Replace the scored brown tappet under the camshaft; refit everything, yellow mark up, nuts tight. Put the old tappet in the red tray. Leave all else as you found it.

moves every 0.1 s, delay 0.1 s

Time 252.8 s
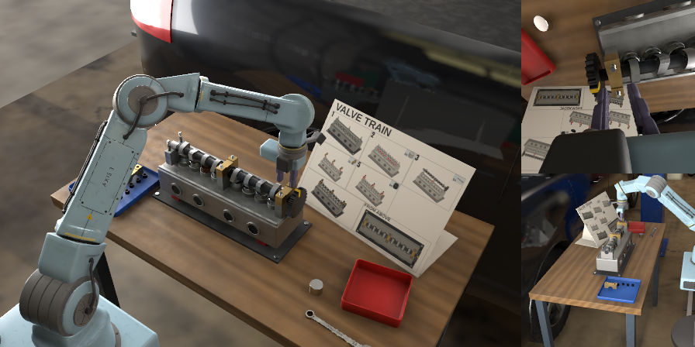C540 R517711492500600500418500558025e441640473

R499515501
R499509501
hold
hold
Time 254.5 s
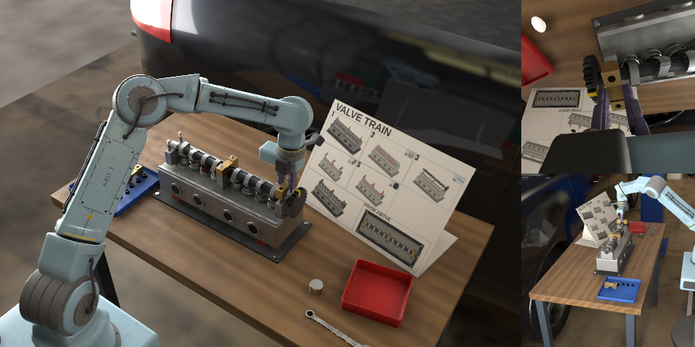C540 R517710492500600500418500558019e440639472

hold
hold
hold
R494486504500492500500
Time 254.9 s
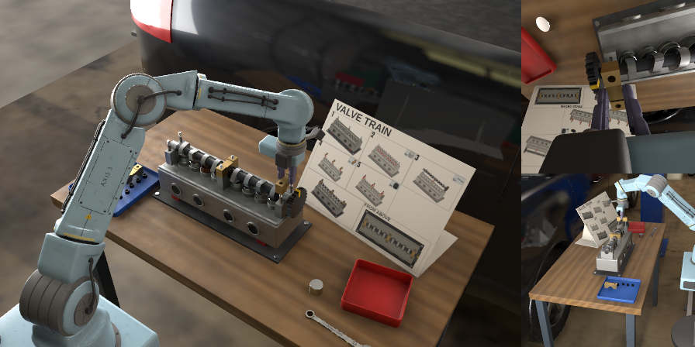C540 R517708492500600500418500558019e440638472

R485473509500483500500
R468478518500478500500
R453493528500475500500
R445500533500474500500
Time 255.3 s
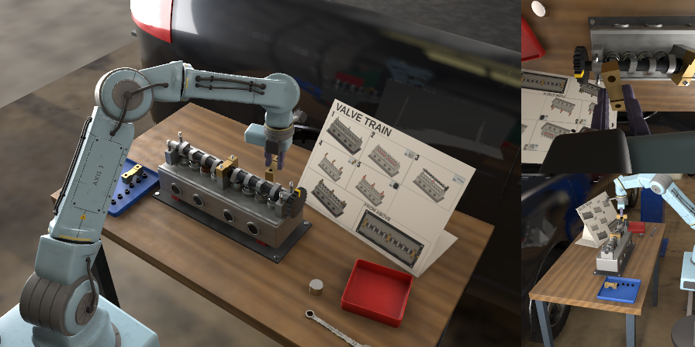C540 R507700498500600500406500535019e435633469

R443500532500474500500
R443501531500474500500
R444501532500474500500
R444500532500474500500
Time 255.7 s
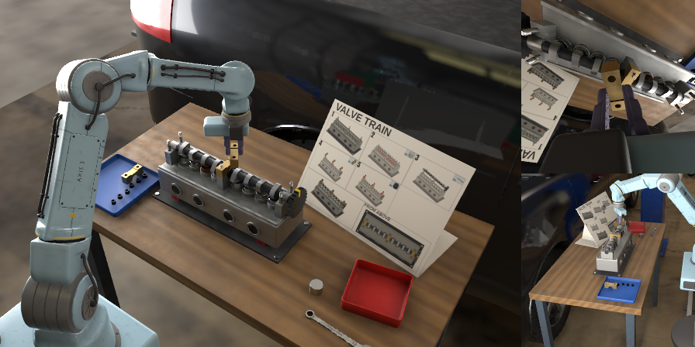C540 R482701512501600500400501495019e420627467

R444501532499475501500
R443501531499475501500
R443501531500475500500
R443501531500474500500
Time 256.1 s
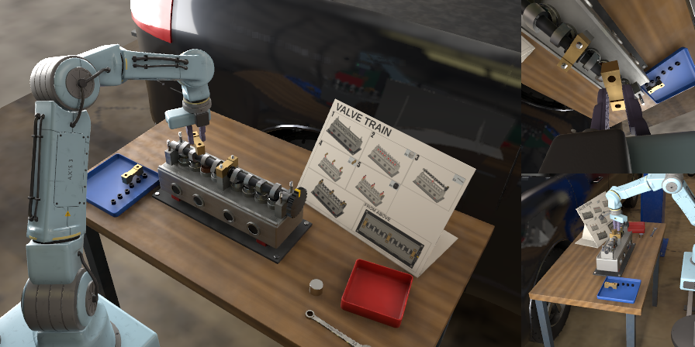C540 R458701526500600500409500458019e409625466

R442501532500474500500
R442505532500473500500
R443511531500471500500
R448522528500469500500
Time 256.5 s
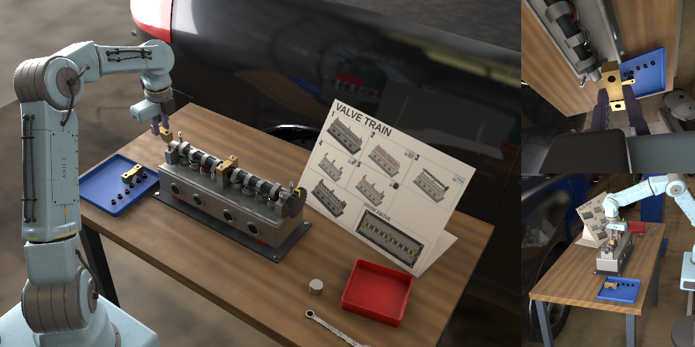C540 R429704542501600500438500422019e399628470

R453534525500466501500
R464547519500466501500
R476556512500468500500
R487561506500470500500
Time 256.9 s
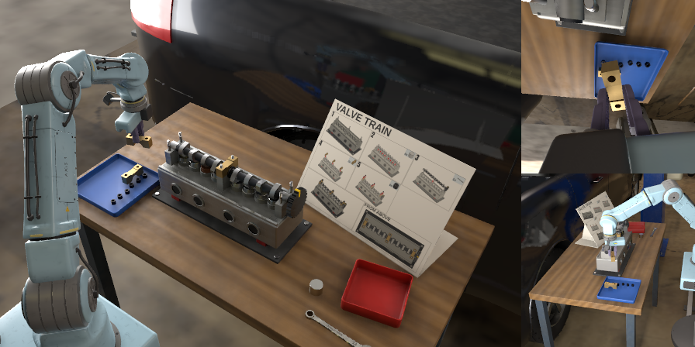C540 R414720550500600500478500402019e396634476

R495561502500473500500
R499556500500477500500
R499549499500481500500
R500536499500489500500
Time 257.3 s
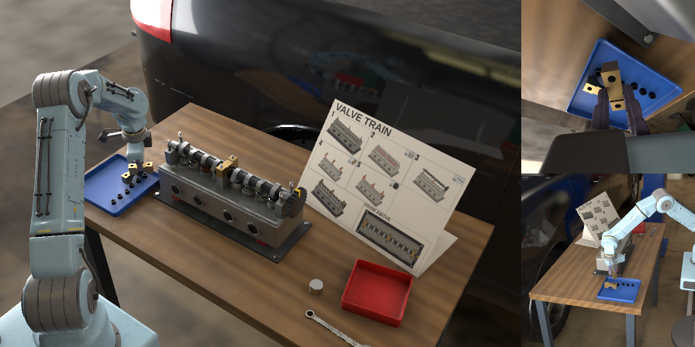C540 R411748551500600500520500402019e399646488

R501525500
R500513500
hold
hold
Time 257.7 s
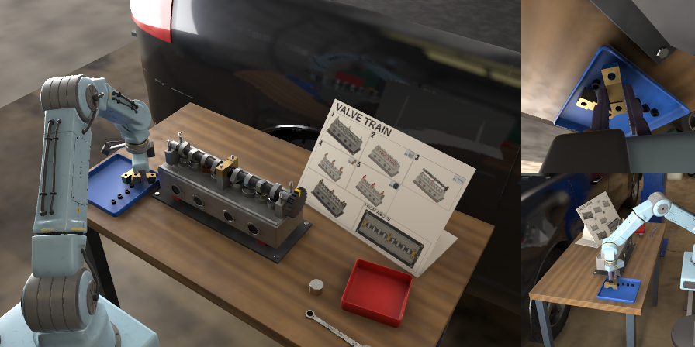C540 R412752551500600500523500403019e400649490

R497509499500500500510
R497509499500500500506
hold
hold
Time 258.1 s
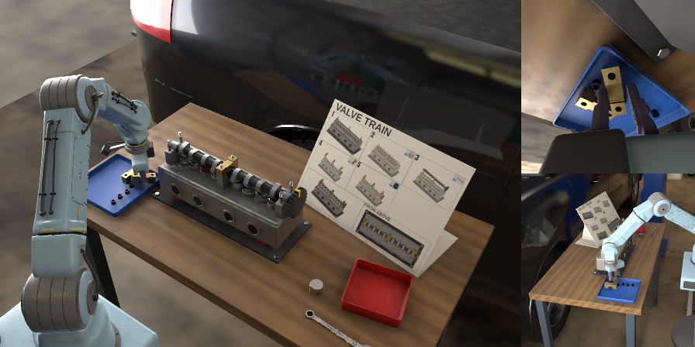C540 R412753551501600500524500403025e399649490

R500499500
R500489501
R500480502
R500465501
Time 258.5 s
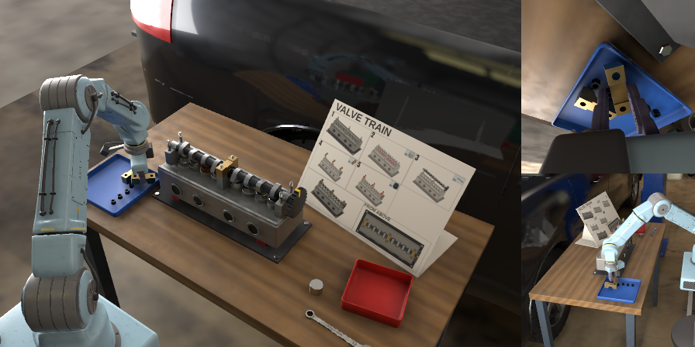C540 R411750551501600500523500403025e399648489

R502452500
R506444497500499500500
R512442495500496500500
R522446490500493500500
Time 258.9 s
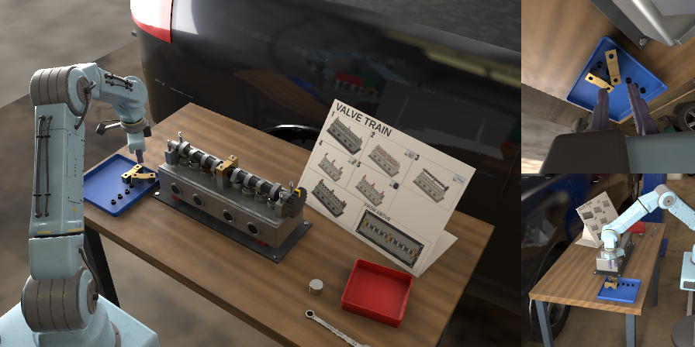C540 R413731550501600500525500403025e399640482

R532453485500490500500
R543464481499486500500
R550474478499484500500
R553485476499483500500
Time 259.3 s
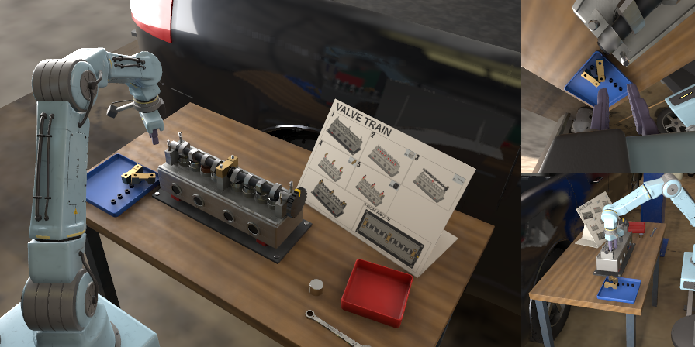C540 R431711542501600500544500410025e410628470

R554491475500482500500
R555494474500481500500
R555495474500482500500
R555494475500482500500
